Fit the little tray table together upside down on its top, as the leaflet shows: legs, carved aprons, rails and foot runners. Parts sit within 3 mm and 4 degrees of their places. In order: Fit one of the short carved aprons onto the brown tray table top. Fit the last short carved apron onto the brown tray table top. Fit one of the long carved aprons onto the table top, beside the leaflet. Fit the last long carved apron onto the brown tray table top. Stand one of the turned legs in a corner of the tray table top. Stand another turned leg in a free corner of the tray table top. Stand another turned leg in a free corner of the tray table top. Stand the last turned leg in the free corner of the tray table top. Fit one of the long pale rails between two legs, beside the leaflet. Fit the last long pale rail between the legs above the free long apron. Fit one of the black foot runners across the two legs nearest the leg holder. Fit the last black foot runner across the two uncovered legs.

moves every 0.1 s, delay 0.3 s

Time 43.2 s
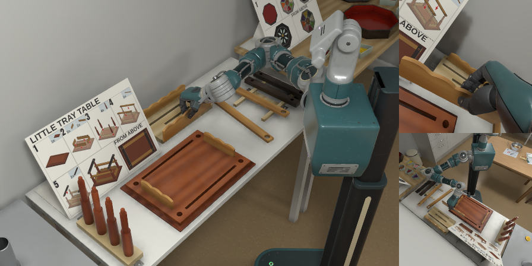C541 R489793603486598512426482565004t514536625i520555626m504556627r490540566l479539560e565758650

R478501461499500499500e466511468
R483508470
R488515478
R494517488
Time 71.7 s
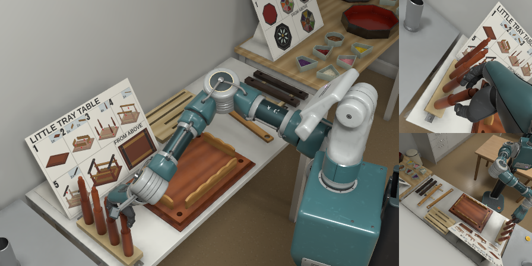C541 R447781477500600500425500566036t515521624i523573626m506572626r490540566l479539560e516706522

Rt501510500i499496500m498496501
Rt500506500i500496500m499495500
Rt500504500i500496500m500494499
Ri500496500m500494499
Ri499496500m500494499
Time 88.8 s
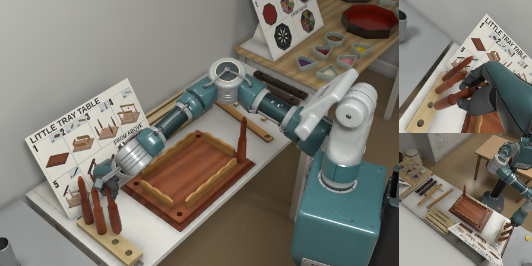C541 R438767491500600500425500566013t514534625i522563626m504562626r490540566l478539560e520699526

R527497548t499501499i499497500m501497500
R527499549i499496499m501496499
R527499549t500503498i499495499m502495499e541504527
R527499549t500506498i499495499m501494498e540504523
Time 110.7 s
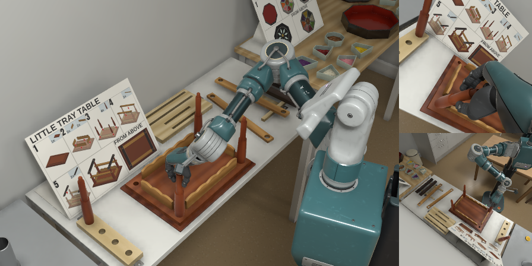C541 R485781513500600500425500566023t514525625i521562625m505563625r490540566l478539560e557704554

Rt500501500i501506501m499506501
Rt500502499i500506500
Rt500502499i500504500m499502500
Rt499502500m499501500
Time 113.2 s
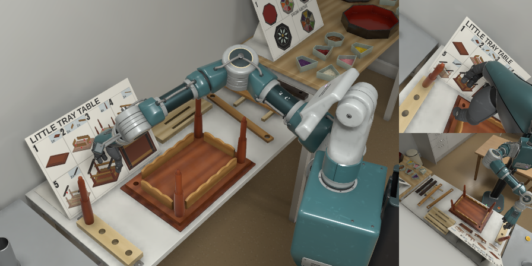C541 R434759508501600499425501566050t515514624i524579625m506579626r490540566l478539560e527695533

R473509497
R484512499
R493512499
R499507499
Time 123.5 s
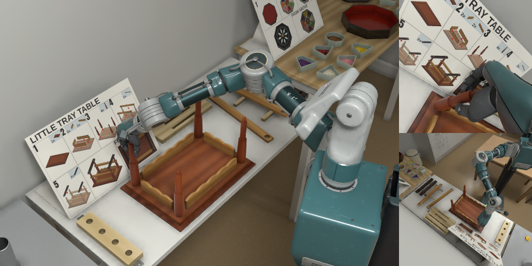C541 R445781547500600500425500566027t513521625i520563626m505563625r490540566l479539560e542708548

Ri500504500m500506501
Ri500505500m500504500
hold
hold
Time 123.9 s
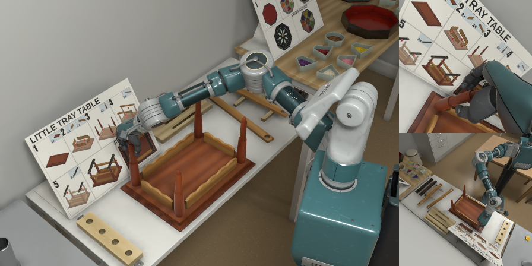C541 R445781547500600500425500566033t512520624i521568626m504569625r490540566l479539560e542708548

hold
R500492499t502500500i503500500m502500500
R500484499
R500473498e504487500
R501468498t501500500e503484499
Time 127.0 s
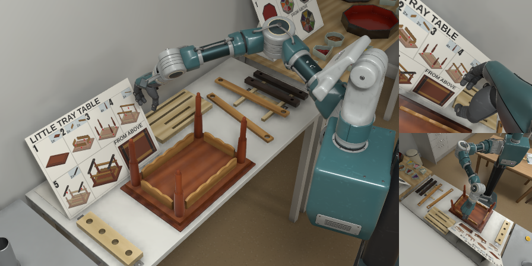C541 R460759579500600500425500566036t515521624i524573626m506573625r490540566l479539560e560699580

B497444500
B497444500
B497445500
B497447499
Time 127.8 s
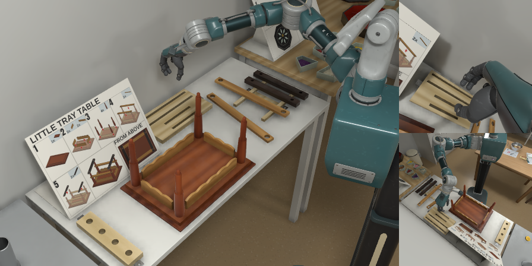C541 R479759621500600500425500567036t515521624i524573626m506573625r490540566l479539560e579699622

B498464500
B498468500
B498473500
B499478500
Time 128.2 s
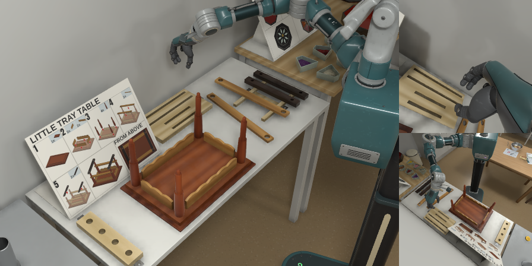C541 R487759638500600500425500567036t515521624i524573626m506573625r490540566l479539560e586699639

B499483500
B499489500
B500495500
hold
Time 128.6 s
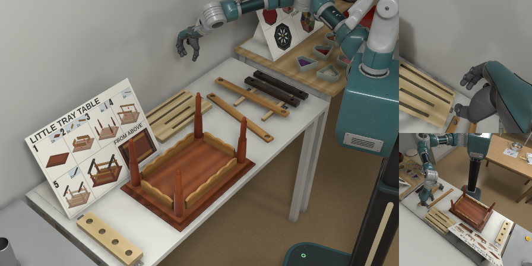C541 R492759649500600500426500567036t515521624i524573626m506573625r490540566l479539560e591699649

hold
hold
hold
R506499501500497500500t500499500i500501500m500501500
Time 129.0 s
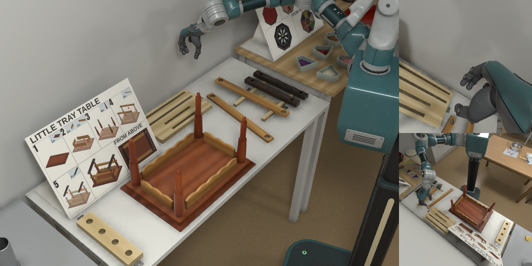C541 R493759652500600500426500567036t515521624i524573626m506573625r490540566l479539560e593699652

R510499501500493500500t500493500i500507500m500507500
R516499503500489500500t500491500i500508500m500509500
R521499504500485500500
R525499505500482500500m500503500
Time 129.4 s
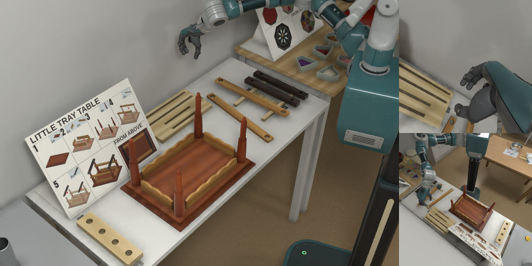C541 R493759652500600500425500566037t515521624i524573626m506573625r490540566l479539560e593699653

R527499506500481501500
R528500506500480500500
R528500507500480500500
R527500506499480500500
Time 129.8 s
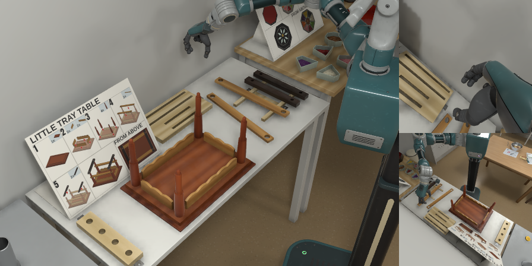C541 R501759654500600501413500549053t515512624i524580626m506581625r490540566l479539560e604701658

R527499507499480500500e531508507
R528499506500480500500e529507505
R528499507500480500500e527508504
R528500507500480500500e524510503
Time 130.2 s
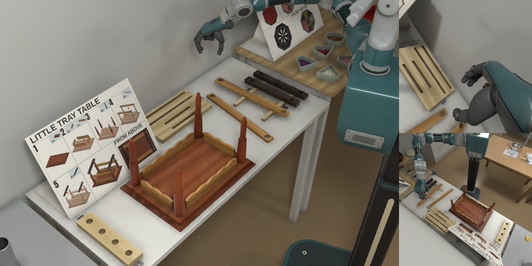C541 R512759657500600500403500523054t515512624i524581626m506581625r490540566l479539560e618705662

R528500507500480500500e522509502
R528500506500480500500
R527500506500480499500
R527502506500479499500
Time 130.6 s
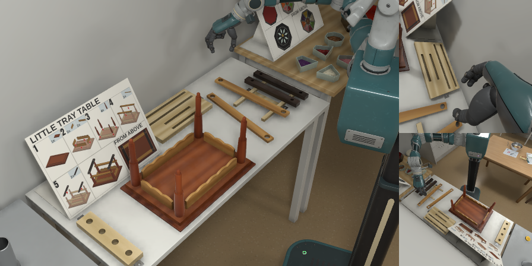C541 R523759660499600500400499495054t515512624i524581626m506581625r490540566l479539560e630708664

R528506506500479500500
R528512507500480500500
R528519507500480500500
R527530506500480499500
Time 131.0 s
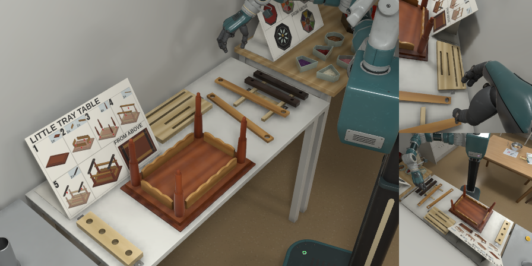C541 R534760663500600500406500467054t515512624i524581626m506581625r490540566l479539560e638711664

R526540506500481499500
R523549505500484499500
R518554504500488500500
R513556502500491500500e490508502
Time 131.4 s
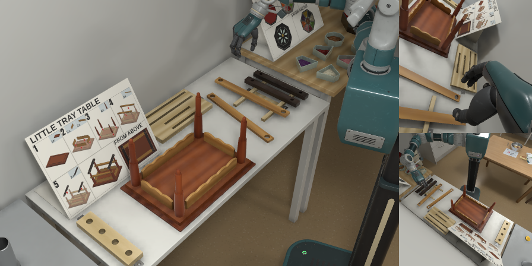C541 R546768666500600500419500441054t515512624i524581626m506581625r490540566l479539560e642715664

R509555501500494500500
R505546500501497500500
R504538499501498500500
R502528498
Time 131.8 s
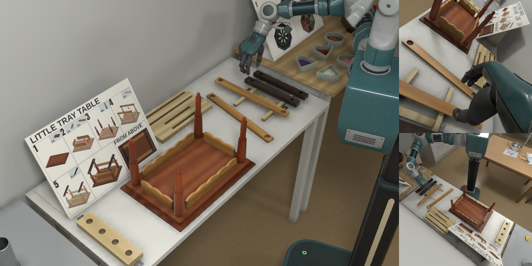C541 R553789668500600499431499427054t515512624i524581626m506581625r490540566l479539560e641719664

R501521499
R500511499
R500504499
hold
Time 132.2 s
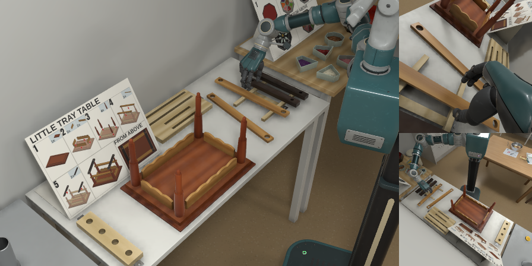C541 R554806669500600500434500425054t515512624i524581626m506581625r490540566l479539560e637723664

hold
R500505498t500503500i500498500m500497500
R499511497t500505500m500498500r500500499
R500517497t501511499i500495499m500496499r500500498l500500498
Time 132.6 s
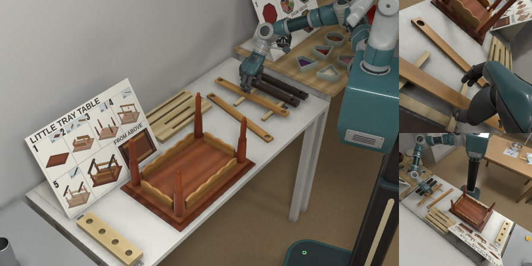C541 R554810669500600500434500425054t515512624i524581626m506581625r490540566l479539560e635724664

R500518498t500503500i500498500m500499500r500500499l501500500
R501517499t500498500i500501500r500500501l500500501e491505499
R501514499i500502500l500500501
R500507499i500501500
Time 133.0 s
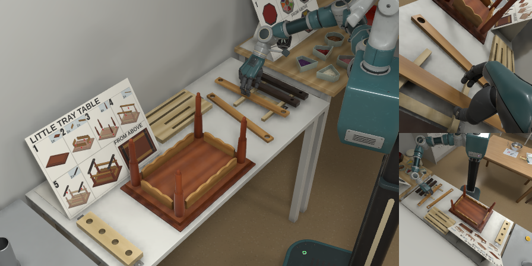C541 R554814668500600500434500425046t515517624i524578625m506579625r490540565l479539559e634725664

R500502498
hold
hold
Rt502511501i498496501m498496501
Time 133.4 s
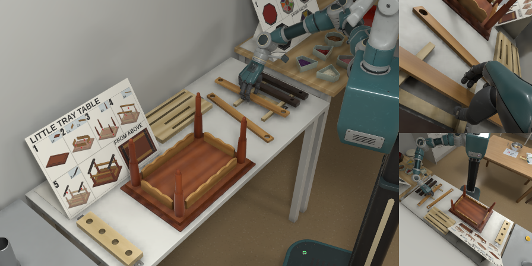C541 R554820668500600500434500425048t515516624i524578625m506579625r490540566l479539560e631727664

hold
Rt501510500i498495500m498495500
Ri499493500m499494500
Ri499493499m500494499
Ri500493500m500494500
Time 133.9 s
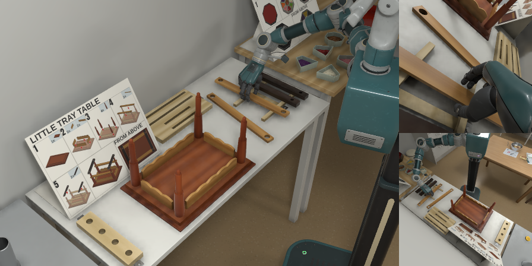C541 R554820668500600500434500425038t516523625i522576626m505576626r490540566l479539560e631727664

Rt500503499i500492498m500494499
Rt500505499i500491498m500494499
Rt500508499i500491498m501493499
Rt501512498m501493498
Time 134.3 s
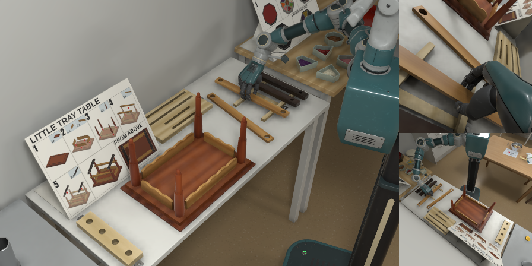C541 R554820668500600500434500425030t516526625i521570626m504570626r490540566l479539560e631727664

Rt501514498i499492498m501493498
Rt501516497i499493498
R501498499
R501491499
R500480498
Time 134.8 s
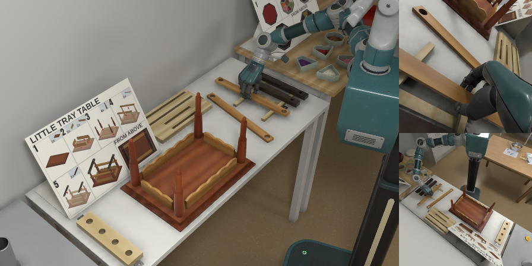C541 R554820668500600500434500425027t516524625i521566626m505566626r490540566l479539560e631727664

R499467498
R500457498
R499450496500501500500
R496445494500502500500
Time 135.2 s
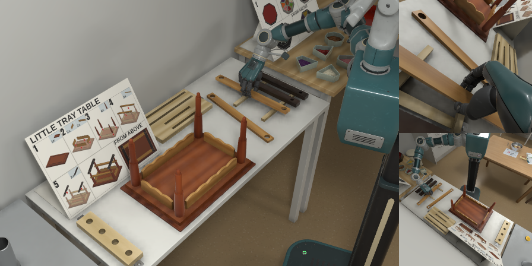C541 R554815668500600500434500425027t516524625i521566626m505566626r490540566l479539560e632726664

R493444491500504500500e512485500
R489445487500506500500
R485448482500508500500
R481451477500510500500
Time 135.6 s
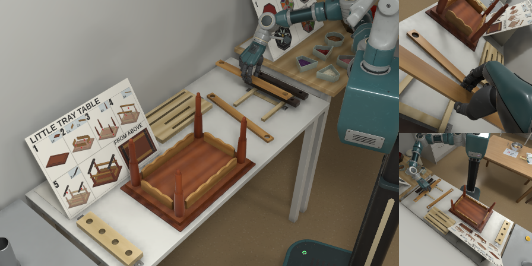C541 R553794667500600500433500426027t516524625i521566626m505566626r490540566l479539560e640720664

R477456472500513500500
R473461467499515500500
R469469463499517500500e484488500
R466476461500519500500e479484500
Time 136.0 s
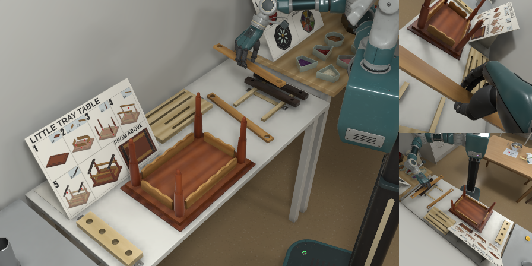C541 R546774660500600501424500435027t516524625i521566626m505566626r490540566l479539560e642716664

R466484460500520500500
R466490459500520500500
R467495458500519500500
R466497458500519501500
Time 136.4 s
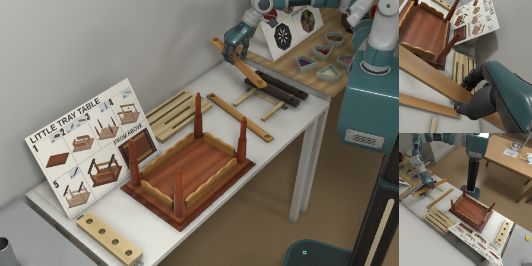C541 R533762645500600500410500456027t516524625i521566626m505566626r490540566l479539560e636711664

R466498459500520501500
R466499459500520501500e453484487
R466499459500520500500e449484482
R466499459500520500500e448486478
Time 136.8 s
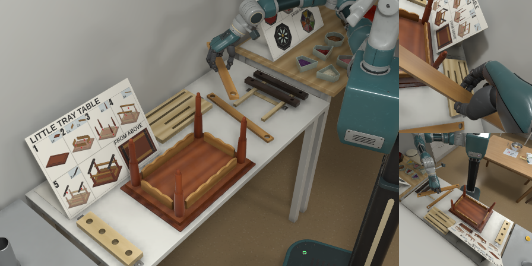C541 R519760629500600500402500482027t517524625i521566626m505566626r490540566l479539560e622705663

R467499459500520500500e448489474
R467499459500520501500e449491470
R466499459500520501500e449493465
R466499459500519500500e450496460
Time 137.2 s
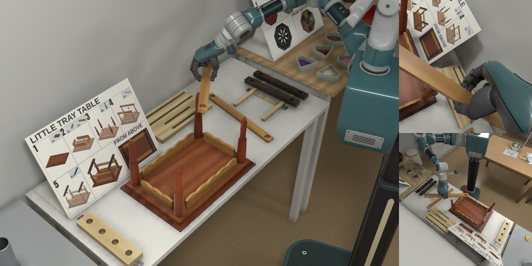C541 R504760613501600500400501510027t517524625i521566626m505566626r490540566l479539560e601699656

R466499459500519500500e452499456
R467500460500519500500e455500452
R469499462500519501500e460502451
R471499464501517501500e465504450
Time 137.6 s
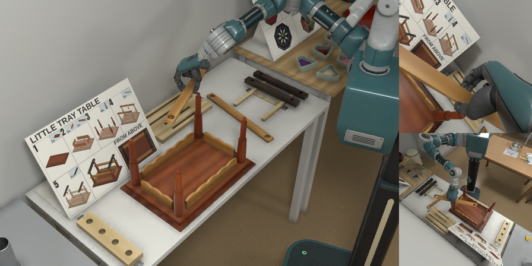C541 R490760597501600500407501537027t517524625i521566626m505566626r490540566l479539560e579695642

R476499470501514500500
R482500477500511500500
R489503486500507501500
R495507493500503501500
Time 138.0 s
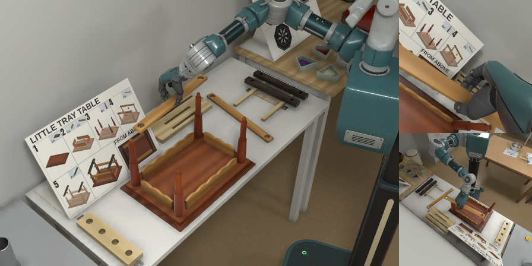C541 R477760582500600500419500559027t517524625i521566626m505566626r490540566l479539560e562696622

R499506498
R501502499
hold
hold
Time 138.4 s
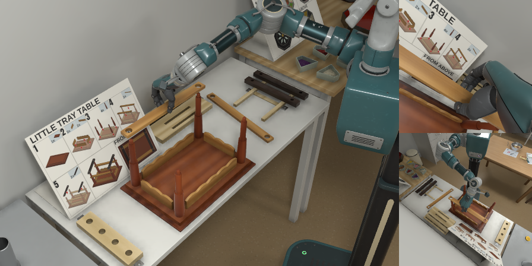C541 R472762577500600500425500566027t517524625i521566626m505566626r490540566l479539560e557698612

R502507498499499498500
R504514496498499496500
R504518497
R502516498
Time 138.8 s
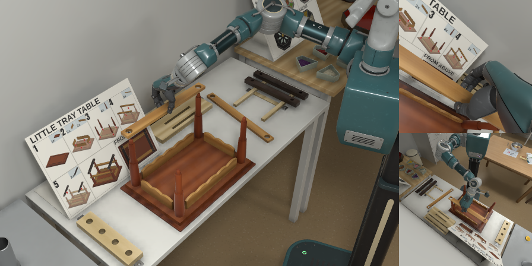C541 R472763577500600500425500566027t517524625i521566626m505566626r490540566l479539560e556699612

R500513500
R499509500e498504497
R499506500
R500504499
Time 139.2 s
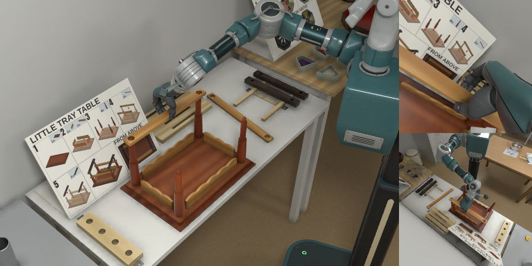C541 R473770577504600498424504565027t517524625i521566626m505566626r490540566l479539560e556703612

hold
hold
hold
R501506499
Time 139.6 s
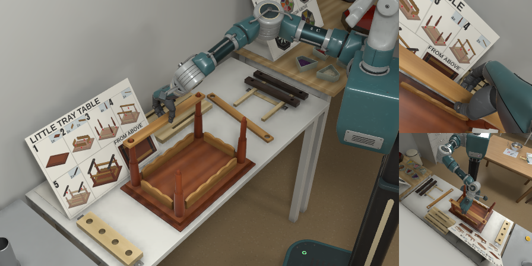C541 R473772577504600498424504565027t517524625i521566626m505566626r490540566l479539560e555704612

R501514499
R501523499
R501526499
R501528498
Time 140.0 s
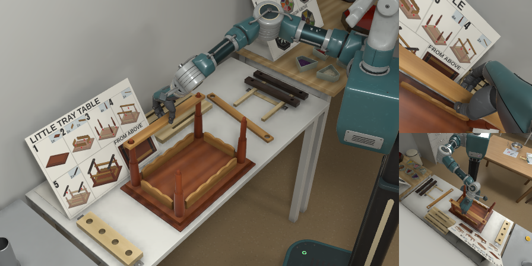C541 R473774577504600498424504565027t517524625i521566626m505566626r490540566l479539560e555704612

R502527498e496514494
R502522499
R501515499
R501508500
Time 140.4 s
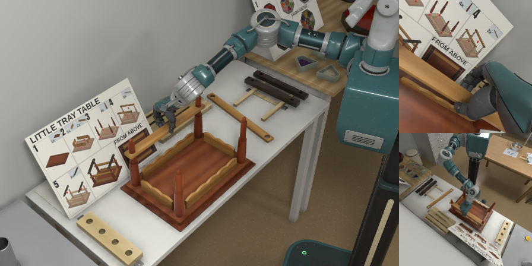C541 R473785577504600498424504565027t517524625i521566626m505566626r490540566l479539560e554711611

hold
hold
hold
Rt497487499i500505500m500505499
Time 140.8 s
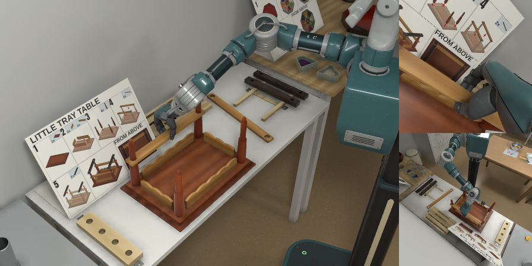C541 R473791577504600498424504565027t517524625i521566626m505566626r490540566l479539560e553714610

Rt497485499i499504499m501504499
Rt497484499m501504499
Ri500506500m500506500
Rt499501500i501507501m499506501
Rt500505500i501508501m499507501
Rt500506500m499505500
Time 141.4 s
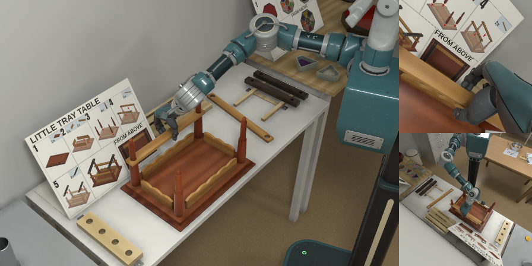C541 R473791577504600498424504565044t514511625i520570625m505570625r490540566l479539560e553714610

hold
Rt500502500
hold
hold
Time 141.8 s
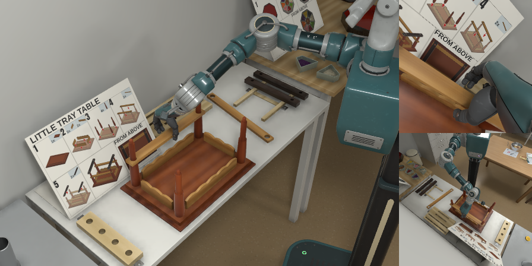C541 R473791577504600498424504565051t513513624i521578626m504578626r490540566l479539560e553714610

R500490498t501498500i503502500m502502500
R501480499
R501466500501499500500
R503458502500498500500t501499500
R508451506500495500500e510472515
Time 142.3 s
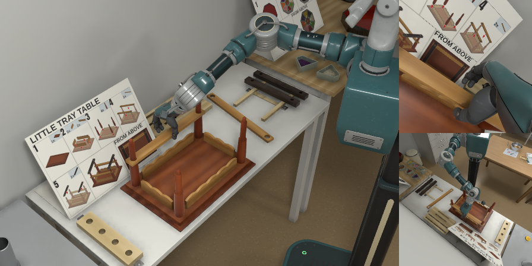C541 R473788577503600498424504565051t514514624i523580626m505580625r490540566l479539560e553713610

R514450512500492500500e517468524
R523456520500487500500e524472535
R529468526500483500500e532479544
R533482530500481500500
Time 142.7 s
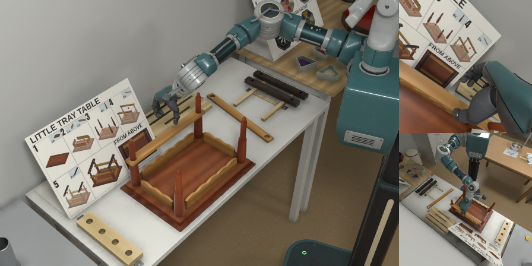C541 R475771579503600499421504561054t515512624i524581626m506581625r490540566l479539560e556705614

R533491531500481500500
R533497530500481500500
R533499529500480500500
R534500529500480500500e545505537
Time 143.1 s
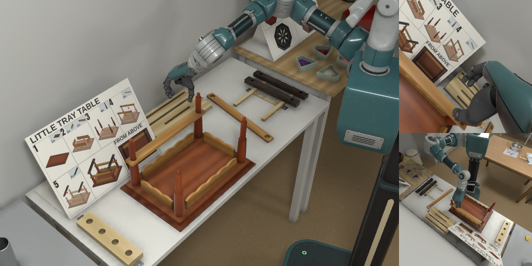C541 R487760590503600500409503541054t515512624i524581626m506581625r490540566l479539560e569695631

R534499530500480501500e548506534
R534499530500481501500e548509530
R534500530500481500500e548511526
R533501531500481500500e547514522
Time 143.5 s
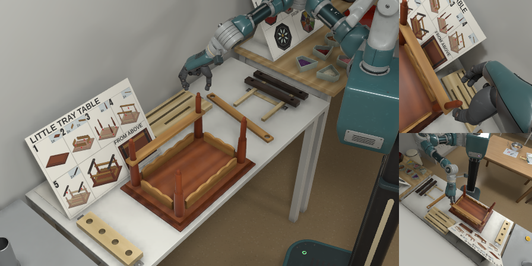C541 R500759603502600501401502514054t515512624i524581626m506581625r490540566l479539560e587696648

R533503531499480500500e548515519
R534507530499480500500
R534512530500480500500
R533520530500480500500
